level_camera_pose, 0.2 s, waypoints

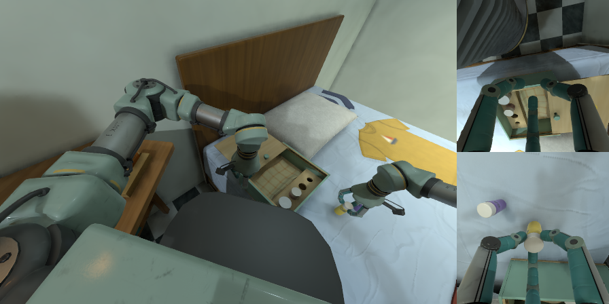R 500 629 233, 1 100 0, -97 0 -23, 29, tips 0 -20 146, 20 11 147, -21 12 146. L 54 493 283, 0 100 0, -85 0 52, 30, tips 0 23 147, 20 -12 147, -20 -11 147. Base. Camera 1211, 0 77 64, 100 0 0
R625657308501600500403500477029t500500500i500500500m500500500 L513623321500600500415500552030t500500500i500500500m500500500 B500500500

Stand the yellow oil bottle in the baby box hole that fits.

R625644309501600500403500477012t500513494i485491492m517490492 L513623321500600500415500552031
